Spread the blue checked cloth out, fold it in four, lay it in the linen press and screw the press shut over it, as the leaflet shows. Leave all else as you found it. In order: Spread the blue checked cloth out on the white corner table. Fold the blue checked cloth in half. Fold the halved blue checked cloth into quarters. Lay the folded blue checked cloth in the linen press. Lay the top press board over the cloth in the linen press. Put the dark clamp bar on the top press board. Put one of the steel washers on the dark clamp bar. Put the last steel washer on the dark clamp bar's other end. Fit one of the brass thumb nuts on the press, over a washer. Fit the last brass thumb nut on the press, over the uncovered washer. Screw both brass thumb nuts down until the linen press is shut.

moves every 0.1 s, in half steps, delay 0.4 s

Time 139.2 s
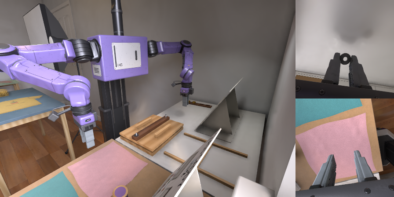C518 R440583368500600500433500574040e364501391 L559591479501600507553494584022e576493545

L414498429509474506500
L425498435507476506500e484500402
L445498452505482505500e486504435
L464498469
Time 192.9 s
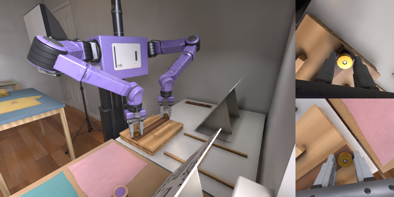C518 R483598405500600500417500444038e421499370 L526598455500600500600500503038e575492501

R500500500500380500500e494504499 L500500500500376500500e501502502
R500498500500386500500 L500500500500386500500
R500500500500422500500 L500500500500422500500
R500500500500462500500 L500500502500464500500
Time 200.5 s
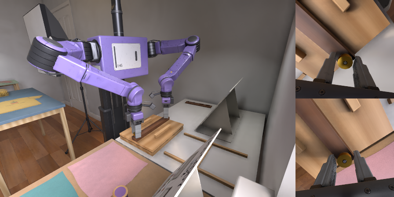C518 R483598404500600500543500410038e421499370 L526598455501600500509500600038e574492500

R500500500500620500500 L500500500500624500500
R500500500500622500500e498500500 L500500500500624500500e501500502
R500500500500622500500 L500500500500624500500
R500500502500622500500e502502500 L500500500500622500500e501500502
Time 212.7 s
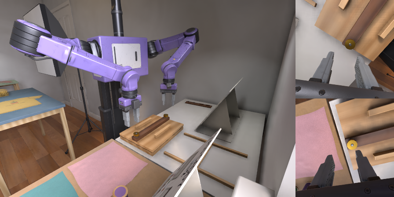C518 R478576399500600500570500571046e407486371 L532576459500600500405500531046e575477515

R499494498 L504494501
hold
hold
hold
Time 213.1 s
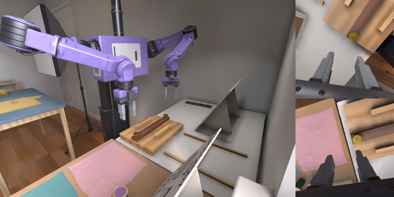C518 R476568396500600500570500571046e401483373 L535569461500600500405500531046e575473522

hold
hold
hold
hold
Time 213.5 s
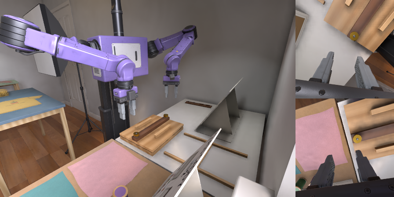C518 R476568396500600500570500571046e401483373 L535569461500600500405500531046e575473522

hold
hold
hold
hold
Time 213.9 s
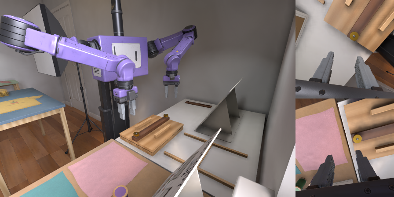C518 R476568396500600500570500571046e401483373 L535569461500600500405500531046e575473522

done
